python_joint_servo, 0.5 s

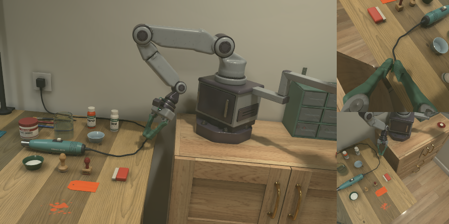R joints 36 81 143 -22 -79 155, 296 -119 63, 63 -1 -77, -1 -100 1, 2. Camera 1016 721 601, -65 -67 -37, -74 67 8
arm.servo_j([0.632, 1.412, 2.500, -0.378, -1.376, 2.702])
arm.gripper.move(0.002)

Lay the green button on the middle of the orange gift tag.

arm.servo_j([0.425, 1.316, 2.436, -0.200, -1.283, 2.608])
arm.gripper.move(0.000)
